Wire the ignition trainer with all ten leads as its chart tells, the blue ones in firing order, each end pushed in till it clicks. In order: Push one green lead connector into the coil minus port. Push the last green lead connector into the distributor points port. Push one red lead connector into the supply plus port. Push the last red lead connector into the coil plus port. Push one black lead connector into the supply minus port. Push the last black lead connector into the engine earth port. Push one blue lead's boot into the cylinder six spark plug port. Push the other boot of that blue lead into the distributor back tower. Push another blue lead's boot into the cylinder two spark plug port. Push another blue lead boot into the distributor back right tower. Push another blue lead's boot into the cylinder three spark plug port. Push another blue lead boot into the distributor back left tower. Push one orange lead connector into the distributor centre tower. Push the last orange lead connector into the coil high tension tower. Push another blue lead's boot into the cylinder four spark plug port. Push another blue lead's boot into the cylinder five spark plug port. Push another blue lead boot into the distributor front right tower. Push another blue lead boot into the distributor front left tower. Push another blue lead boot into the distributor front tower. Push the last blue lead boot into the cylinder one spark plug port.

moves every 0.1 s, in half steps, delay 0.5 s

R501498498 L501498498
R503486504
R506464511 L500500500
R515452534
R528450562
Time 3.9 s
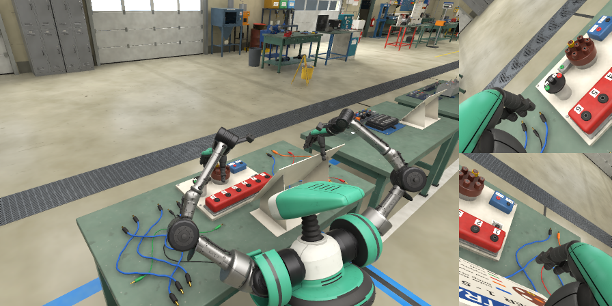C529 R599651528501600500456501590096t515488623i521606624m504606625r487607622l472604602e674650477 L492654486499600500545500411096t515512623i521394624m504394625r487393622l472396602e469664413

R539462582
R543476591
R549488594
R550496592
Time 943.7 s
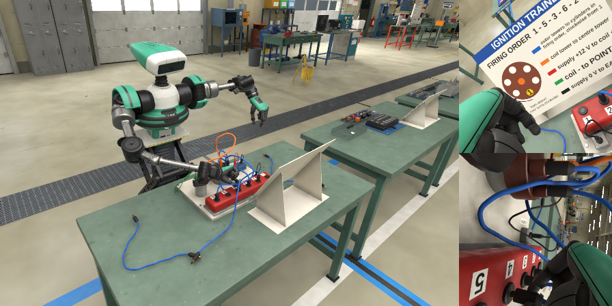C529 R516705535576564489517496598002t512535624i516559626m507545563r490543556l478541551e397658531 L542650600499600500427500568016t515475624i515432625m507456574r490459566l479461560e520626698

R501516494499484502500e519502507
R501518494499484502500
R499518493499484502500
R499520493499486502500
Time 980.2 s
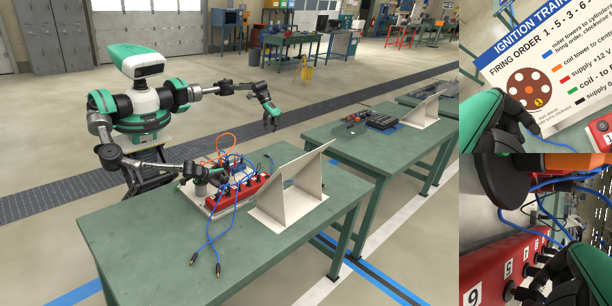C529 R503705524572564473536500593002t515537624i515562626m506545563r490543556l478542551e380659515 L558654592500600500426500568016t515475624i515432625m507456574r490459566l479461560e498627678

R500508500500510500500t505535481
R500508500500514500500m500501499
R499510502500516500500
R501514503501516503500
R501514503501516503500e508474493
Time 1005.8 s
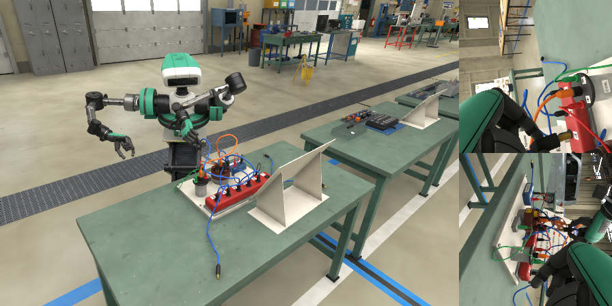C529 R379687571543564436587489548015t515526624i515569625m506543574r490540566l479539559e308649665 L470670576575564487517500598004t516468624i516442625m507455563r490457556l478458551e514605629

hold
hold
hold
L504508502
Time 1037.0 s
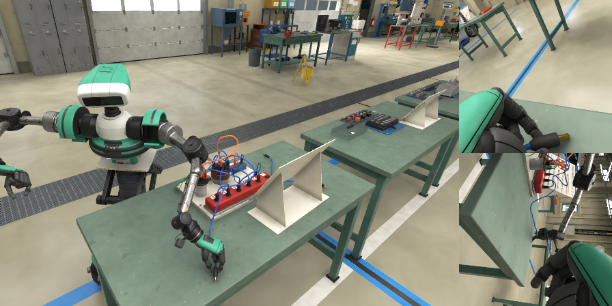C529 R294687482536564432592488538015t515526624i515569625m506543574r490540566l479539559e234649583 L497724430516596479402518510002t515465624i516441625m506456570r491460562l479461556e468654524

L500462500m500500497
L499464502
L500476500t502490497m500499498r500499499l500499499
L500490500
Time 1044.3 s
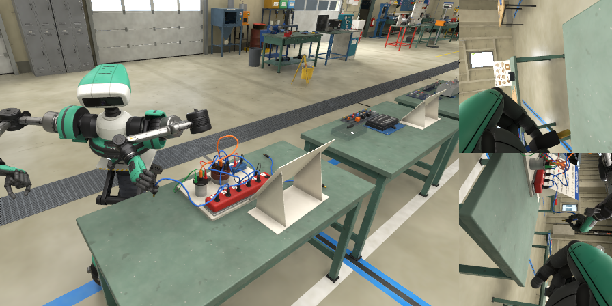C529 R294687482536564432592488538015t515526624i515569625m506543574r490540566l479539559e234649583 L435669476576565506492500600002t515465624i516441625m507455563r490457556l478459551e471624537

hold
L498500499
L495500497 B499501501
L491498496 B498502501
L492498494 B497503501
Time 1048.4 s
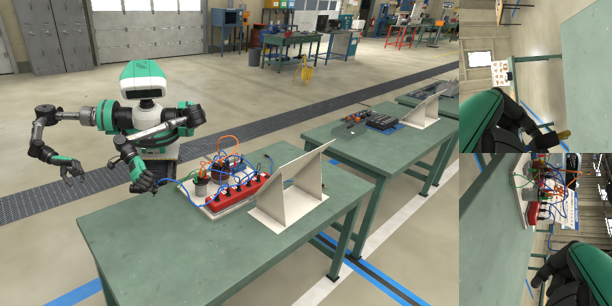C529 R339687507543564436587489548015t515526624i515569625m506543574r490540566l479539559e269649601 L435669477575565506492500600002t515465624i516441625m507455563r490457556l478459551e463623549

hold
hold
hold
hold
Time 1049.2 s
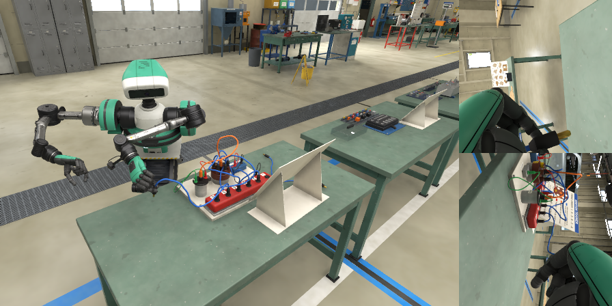C529 R342687509544564437587489548015t515526624i515569625m506543574r490540566l479539559e270649601 L435669477575565505493500600002t515465624i516441625m507455563r490457556l478459551e463624551

L490482568498522495500
L486480582499534493500t503480493i504520492e555464533
L488480587499538493500t503477491i504523490e555464537
L489480583499538493500t503474489i504526488e552472535
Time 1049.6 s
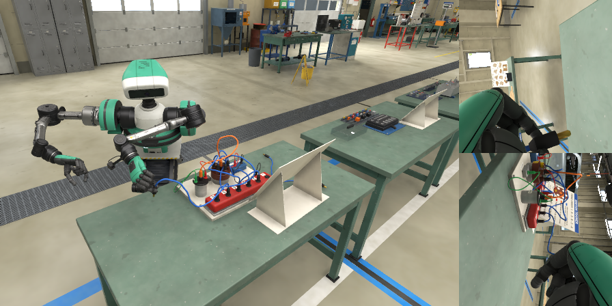C529 R342687508544564437587488548015t515526624i515569625m506543574r490540566l479539559e270649601 L435669477575565505493500600002t515465624i516441625m507455563r490457556l478459551e464623551

L489482575501532494500t504471487i503529485e543480531
L489484566501526494500t505468485i503531483e530484525
L491490551502516496500e516490517
L495490535501506498500i506530485e508490511
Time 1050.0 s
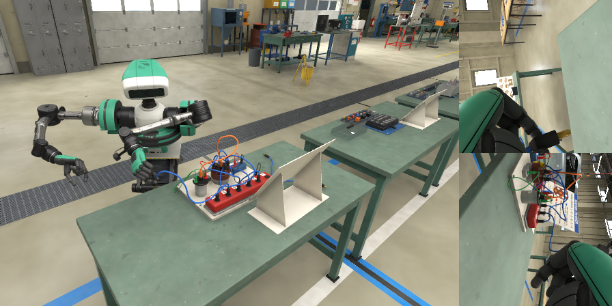C529 R342687508544564437587488548015t515526624i515569625m506543574r490540566l479539559e270649601 L432666492578562490512501599002t516465624i518442625m507455563r490457556l478459551e475617557

L499496517i506530484
hold
hold
L500498500
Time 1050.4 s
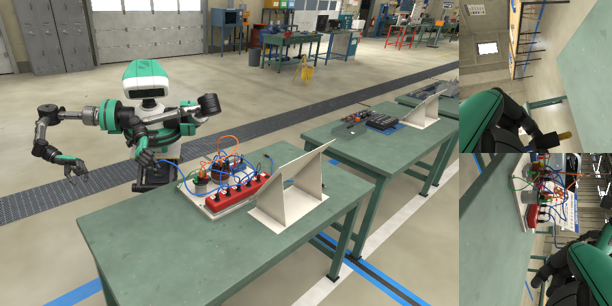C529 R342687508544564437587488548015t515526624i515569625m506543574r490540566l479539559e270649601 L430662506576559472535501594001t515465624i516442625m507455562r490457556l478459551e482613563

Lt506470487i506528486
Lt505474488i505525488
Lt504476490i504523490
Lt503478491i504521491
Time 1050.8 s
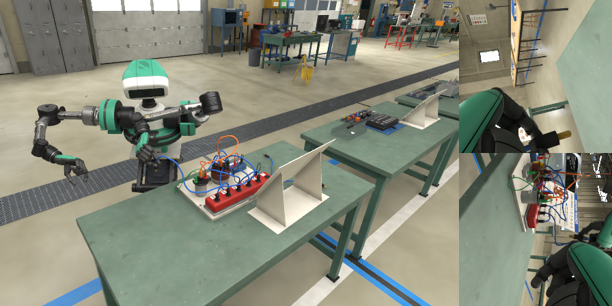C529 R342687508544564437587488548015t515526624i515569625m506543574r490540566l479539559e270649601 L429662509576559471536500593001t515464624i516442625m507455562r490457556l478459551e482613563

Lt503479492i503520492
Lt503480493
Lt503481493i504519493
Li503518493
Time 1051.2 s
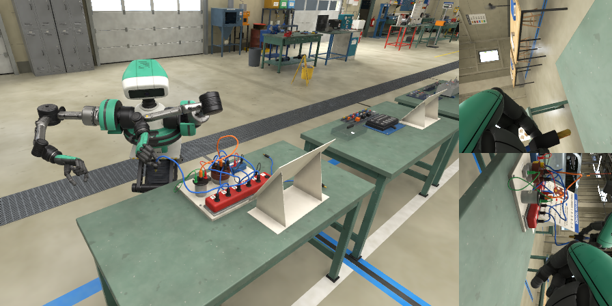C529 R342687508544564437587488548015t515526624i515569625m506543574r490540566l479539559e270649601 L429661510576559471535500594001t516465624i516442625m507455562r490457556l478459551e482612563

Lt502481493
hold
hold
Lt502482494
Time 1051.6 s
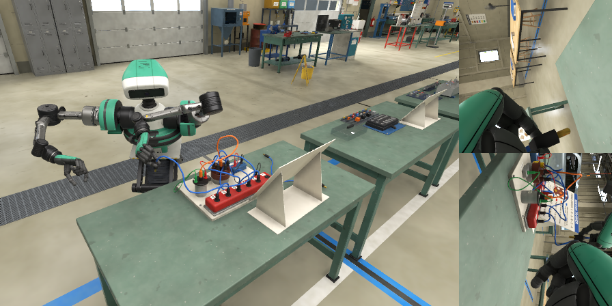C529 R342687508544564437587488548015t515526624i515569625m506543574r490540566l479539559e270649601 L429661509576559471535500594002t516465624i516442625m507455562r490457556l478459551e482612563

hold
Li503517493
B498502500
B493505500
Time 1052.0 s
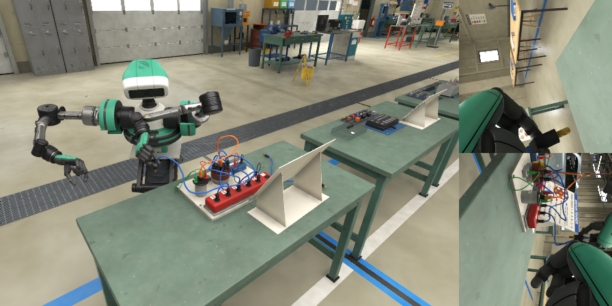C529 R342687508544564437587488548015t515526624i515569625m506543574r490540566l479539559e270649601 L429661509576559471535500594002t516465624i516442625m507455562r490457556l478459551e482612563

B487510500
B481515500
B475521500
B470525500
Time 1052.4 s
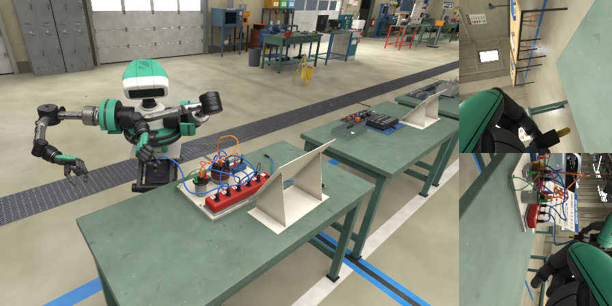C529 R342687508544564437587488548015t515526624i515569625m506543574r490540566l479539559e271649602 L429661509576559471535500594002t516465624i516442625m507455562r490457556l478459551e482612564

B465528500
B461531500
B458534500
B455537500
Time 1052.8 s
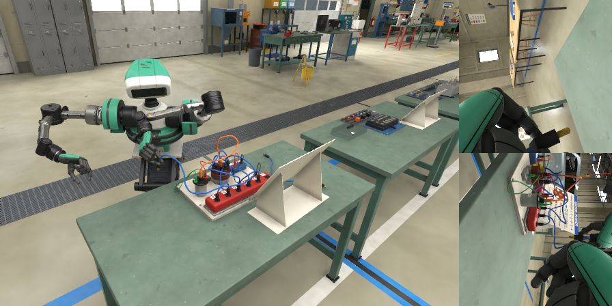C529 R346687515544564437587488548015t515526624i515569625m506543574r490540566l479539559e276649610 L434662516576559472535500594002t516465624i516442625m507455562r490457556l478459551e488612572

B452538501
B451539501
Lt501482493 B452539500
B452539500
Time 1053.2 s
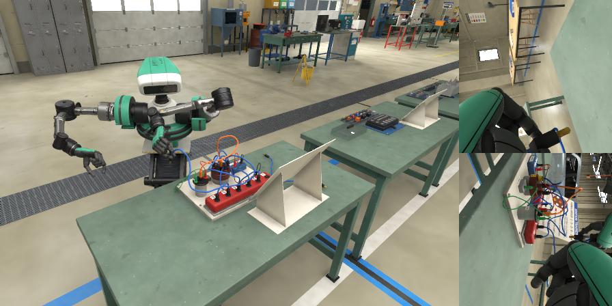C529 R358687531544564437587488548015t515526624i515569625m506543574r490540566l479539559e288649627 L445662532576559471535500594002t516465624i516442625m507455562r490457556l478459551e500612589

B453538500
B456536500
B459533500
B462530500
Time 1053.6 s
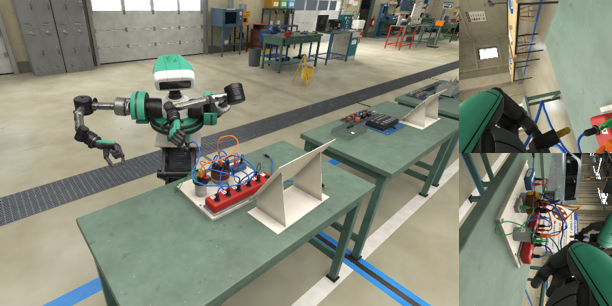C529 R374687553544564437587488548015t515526624i515569625m506543574r490540566l479539559e304649648 L461661554576559471535500594001t516465624i516443625m507455562r490457556l478459551e516612610

B467527500
B472523500
B477518500
L497502496 B483513501
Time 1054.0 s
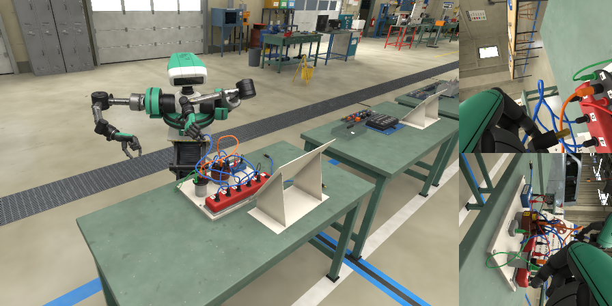C529 R388687574544564437587489548015t515526624i515569625m506543574r490540566l479539559e318649668 L476661575576559471535500594001t515465624i516443625m507455562r490457556l478459551e530612631

B490508501
B496504500
hold
Lt504482493i503515494
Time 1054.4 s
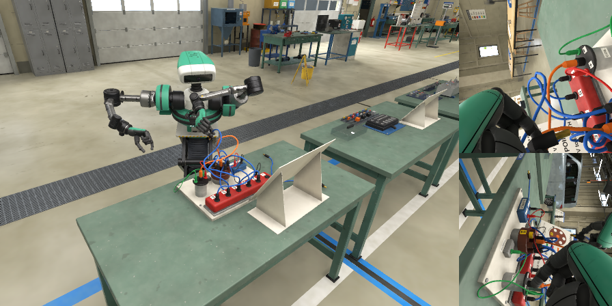C529 R398687588544564437587489548015t515526624i515569625m506543574r490540566l479539559e327649682 L486661589576559471535500594001t514465624i516443625m507455562r490457556l478459551e539613644

hold
hold
hold
hold
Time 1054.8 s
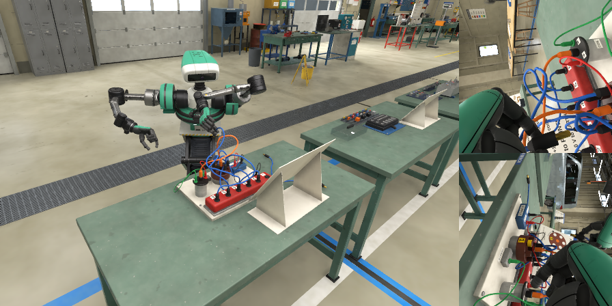C529 R401687592544564437587489548015t515526624i515569625m506543574r490540566l479539559e329649684 L488661593576559471535500594001t514465624i516443625m507455562r490457556l478459551e541613647

L504510497
L506520496499502497500
L508526497499504497500
L508526497499504497500
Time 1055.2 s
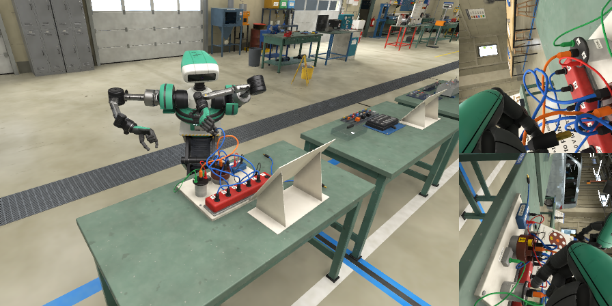C529 R401687592544564437587489548015t515526624i515569625m506543574r490540566l479539559e329649684 L488662593576559472535500594000t515464624i517443625m507455562r490457556l478459551e541613647

L511530496497508496500t505482494
L511536494494514493500
L514540493494516493500
L514538493495516491500
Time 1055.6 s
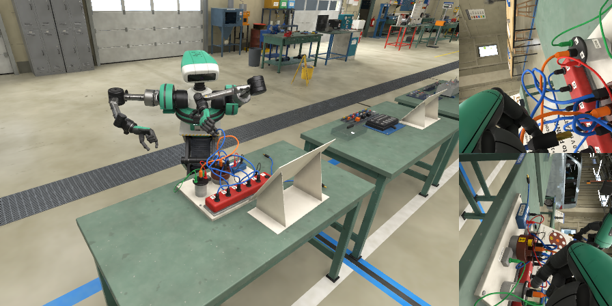C529 R401687591544564437587488548015t515526624i515569625m506543574r490540566l479539559e329649684 L489664592576558471536500593000t515464624i517443625m507455562r490457556l478459551e542614646

L514536493494516490500e514508502
L514534493494516490500e512506503
L514532493494516490500e514510502
L515532492494516493500e516512503
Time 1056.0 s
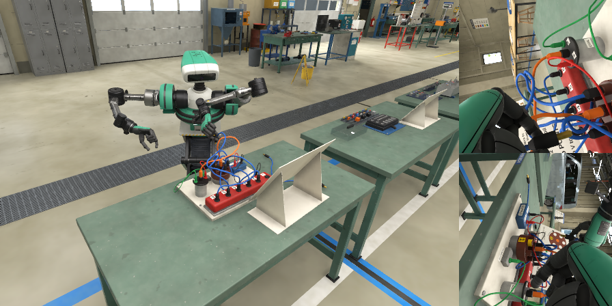C529 R401687591544564437587488548015t515526624i515569625m506543574r490540566l479539559e329649684 L491671591576554463543501590001t516465624i517443625m507455562r490457556l478459551e544617645

L515530492496514494500
L514528489498510495500
L514526489497506496500
L514524489497506496500
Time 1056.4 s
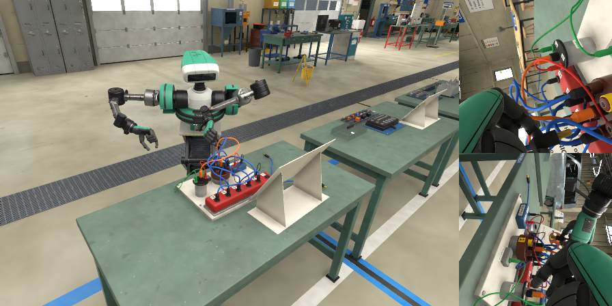C529 R401687591544564437587488548015t515526624i515569625m506543574r490540566l479539559e329649684 L494679589574547452554501584001t516465624i517443625m507455562r490457556l478459551e547619646

L511518492
L510514494
L508510493
L508510493
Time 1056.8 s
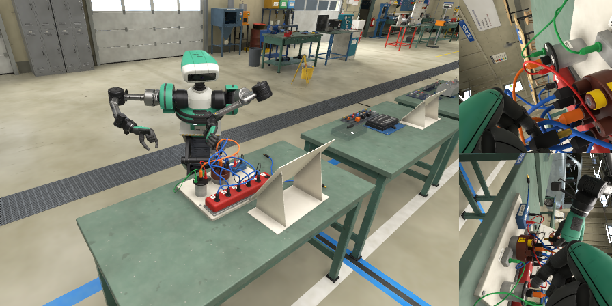C529 R401687591544564437587489548015t515526624i515569625m506543574r490540566l479539559e329649684 L497685586572542445561500579001t517465624i517443625m507455562r490457556l478459551e550622646

hold
hold
hold
L500500500
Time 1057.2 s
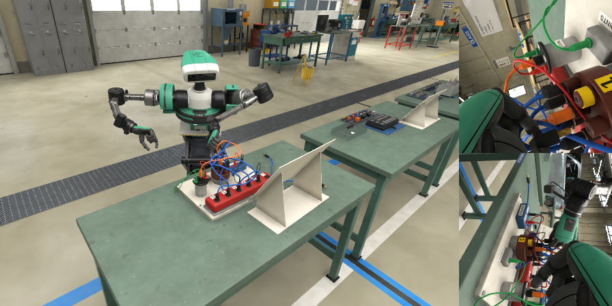C529 R401687591544564437587488548015t515526624i515569625m506543574r490540566l479539559e329649684 L500689585571541443563500578001t517464624i517443625m507455562r490457556l478459551e551624646

L501502503
L502506505499500502500e507514499
L502508505e510520498
L502508505e510520498
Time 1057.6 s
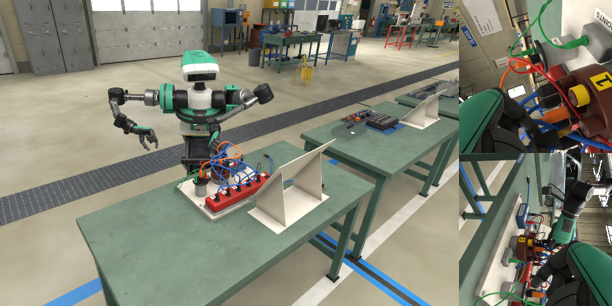C529 R401687591544564437587489548015t515526624i515569625m506543574r490540566l479539559e329649684 L500690584571541443563500578001t517464624i517443625m507455562r490457556l478459551e552624646

L502508505
L501508503
L500508500
L500506500
L500506500
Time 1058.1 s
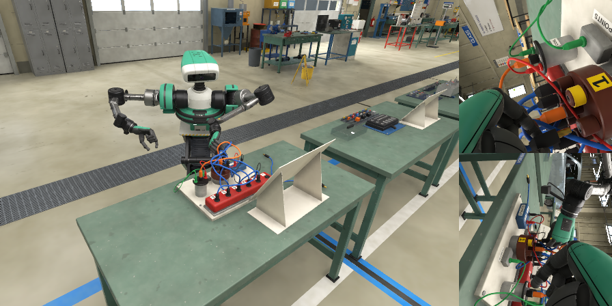C529 R401687591544564437587488548015t515526624i515569625m506543574r490540566l479539559e329649684 L500691585571541442563501578001t517465624i517443625m507455562r490457556l478459551e553627646

L500506500
L500506500
L500504500
hold
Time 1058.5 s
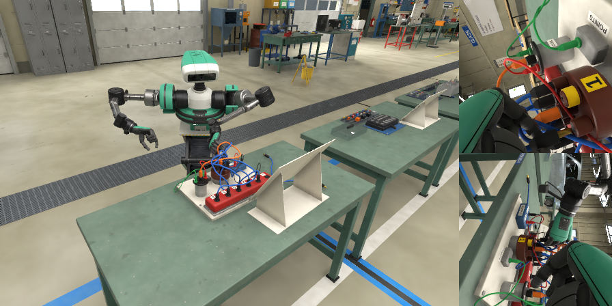C529 R401687591544564437587489548015t515526624i515569625m506543574r490540566l479539559e329649684 L501693585571541442563501578001t517465624i517443625m507455562r490457556l478459551e553628645

L501502498
L501504498
L500506500t500482493i502516493
L500508500
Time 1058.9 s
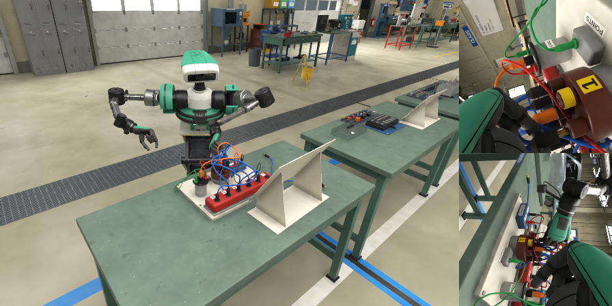C529 R401687591544564437587489548015t515526624i515569625m506543574r490540566l479539559e329649684 L501694585571541442563501578001t517465624i517443625m507455562r490457556l478459551e553629645

L500508500
L500508500
L500510500
hold
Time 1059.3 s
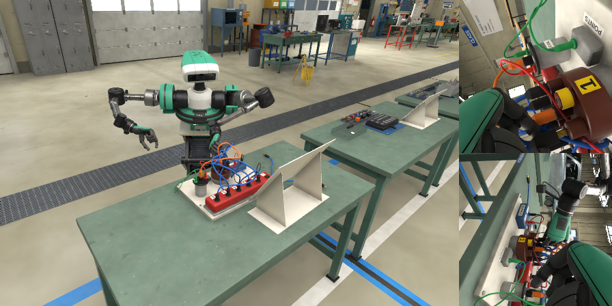C529 R401687592544564437587489548015t515526624i515569625m506543574r490540566l479539559e329649684 L501695585571541442563501578001t517465624i517443625m507455562r490457556l478459551e553629644

hold
L501500498500500500500
hold
hold
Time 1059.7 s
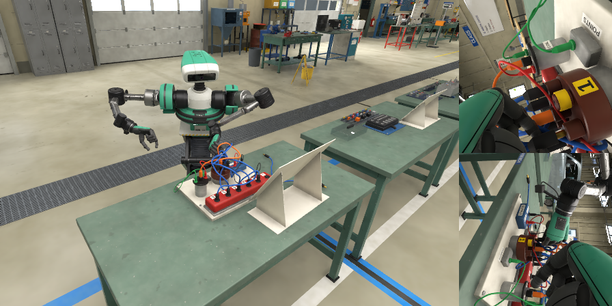C529 R401687592544564437587488548015t515526624i515569625m506543574r490540566l479539559e329649684 L500695585571541442563501578000t515464624i517443624m507455562r490457556l478459551e553630644

hold
hold
hold
L502500501500502500500t503475490i504523490m500500501
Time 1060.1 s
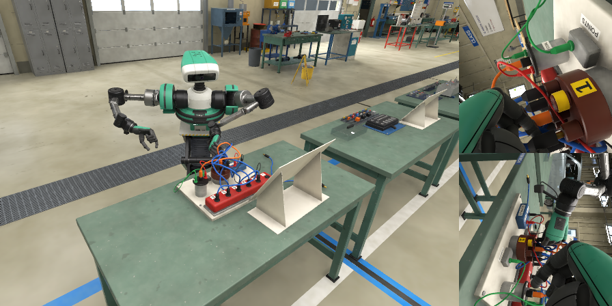C529 R401687591544564437587488548015t515526624i515569625m506543574r490540566l479539559e329649684 L500696585571541442563501578000t515464624i517443624m507455562r490457556l478459551e553630644

L504502502500508500500t504466483i506532483e517508510
L504504502500514500500t504465482i506532482e530518516
L502506501500516500500i507532482
L502508501502516501500t505465482e530516521
L502510501502516501500m500500499e534522521
L502510501500516500500e532522526
L504508502500516500500e530518525
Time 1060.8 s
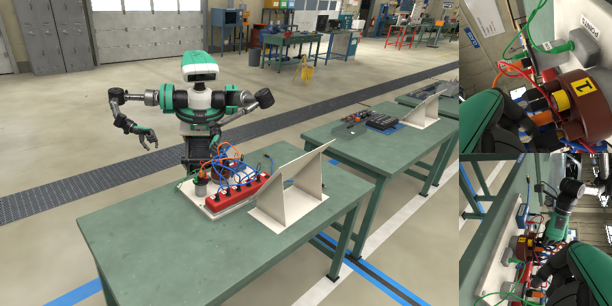C529 R401687591544564437587488548015t515526624i515569625m506543574r490540566l479539559e329649684 L501696585568540439566502575000t515464624i516444624m507455563r490457556l478459551e556632646

L504510502501516498500e528522524
L504512502503516499500e529520527
L504514502502518501500e527518528
L504514502502518501500e528520531
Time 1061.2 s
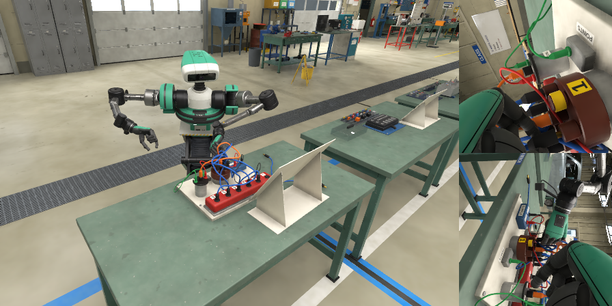C529 R401687592544564437587488548015t515526624i515569625m506543574r490540566l479539559e329649684 L500697585561541432574502567000t515463624i516444624m507455563r490457556l478459551e563635650

L504516502503514499500e527528528
L504514502e516522517
L504518502e505514503
L502520501e504516500
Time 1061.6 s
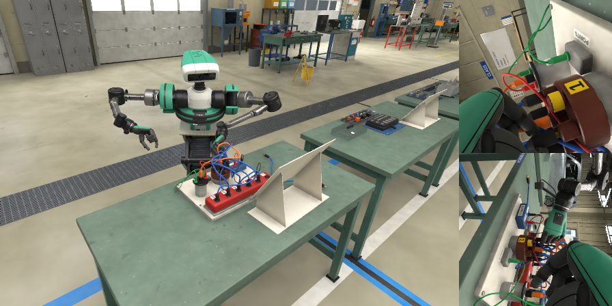C529 R401687592544564437587489548015t515526624i515569625m506543574r490540566l479539559e329649684 L500697585552540425582502558000t515463623i516444625m507455562r490457556l478459551e569639656

L502520501e505516503
Le502510501
hold
hold
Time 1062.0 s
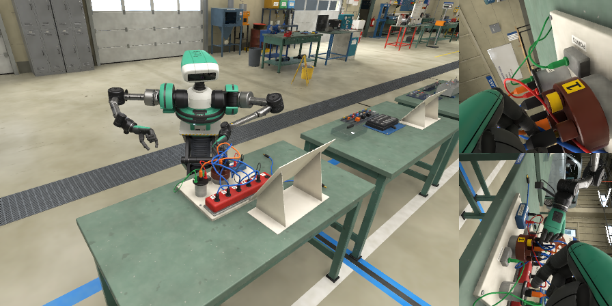C529 R401687592544564437587489548015t515526624i515569625m506543574r490540566l479539559e329649684 L500698585546539421586502551000t514462623i516443625m507455562r490457556l478459551e572643659

hold
L501500498500500500500
hold
hold
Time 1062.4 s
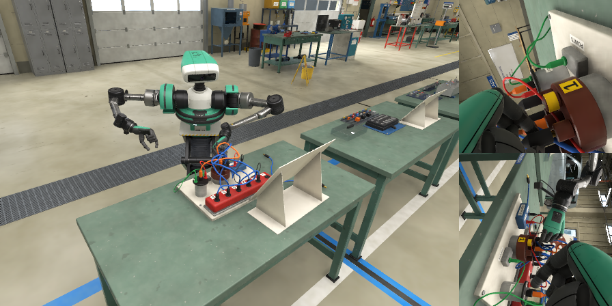C529 R401687591544564437587489549015t515526624i515569625m506543574r490540566l479539559e329649684 L501699585546540421586502551000t512458622i516445624m507455562r490457556l478459551e573645660

hold
L500500500500500500500
hold
hold
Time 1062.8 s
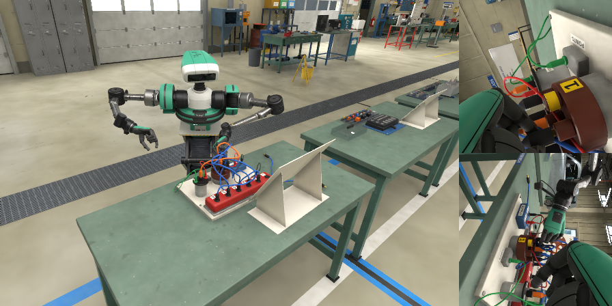C529 R401687591544564437587488548015t515526624i515569625m506543574r490540566l479539559e329649684 L501698585546539420586503551000t514459622i516445624m507455562r490457556l478459551e573645660

hold
Lt506471485
Lt504479490i505523488m500500502r500500502l500500501
Lt502499499i501504498m500501504r500503503l500501503
Lt501514502i499488501m499501507r500502508l501502507
Lt501517502i499485501r500501505l501501505
Lt501517502i498483502r500500503
Lt500508501i498486501m500500502r500500502l500500502
Lt500501500i499490501m500500502r500500502
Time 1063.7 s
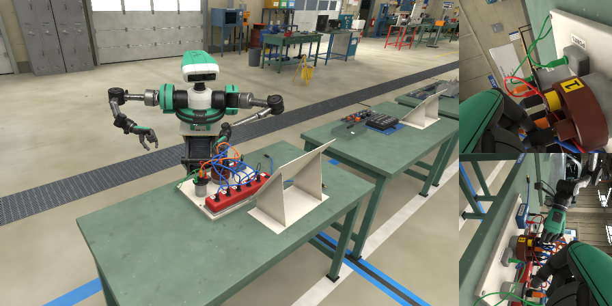C529 R401687591544564437587489548015t515526624i515569625m506543574r490540566l479539559e329649684 L501698585546539420586503551000t514460622i516445624m507455564r490458558l478459552e573645660

L498500499500498500500m500500502r500500502
L496502500504490500500m500500502r500500502l500500501
L493504501506478501500i499494501m500500502
L493502501504470500500m500500502
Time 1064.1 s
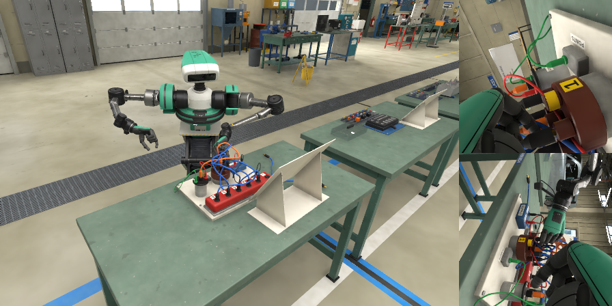C529 R401687591544564437587489548015t515526624i515569625m506543574r490540566l479539559e329649684 L501699585546539420586503551018t515476624i515432625m506456569r490459563l479460557e573645660

L494496499503468499500i499496501m500500502
L495490496503468499500
L496486494502468501500
L497490496500478500500i499497500
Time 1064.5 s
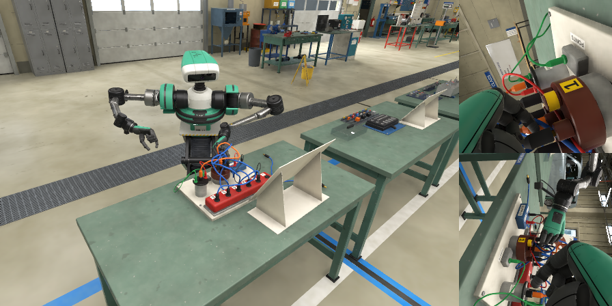C529 R401687592544564437587489548015t515526624i515569625m506543574r490540566l479539559e329649684 L501699585552541425582502558018t515476624i515429625m506456572r490459566l478461559e570644656

L499494497i499497500e486492487
Li499497500
hold
Li499498500
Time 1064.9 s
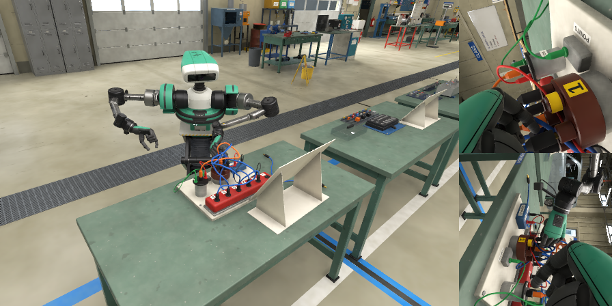C529 R401687591544564437587489548015t515526624i515569625m506543574r490540566l479539559e329649684 L500697586568542440567500575018t515476624i515429626m506457574r490459566l478460559e561644647

Lt500499500i499500500
Lt500496500i500504500
Li500504500
Lt500496500i500505500
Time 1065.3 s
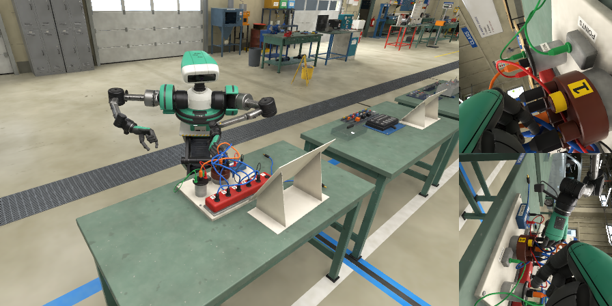C529 R401687591544564437587489548015t515526624i515569625m506543574r490540566l479539559e329649684 L500697586570542442564500577018t515476624i515429625m506456574r490459566l478460559e559643645

Lt500497500i500505500
Lt500497500i501505500
Lt500497500i501505500
Lt500497500i501505500
Lt500497500i500505500
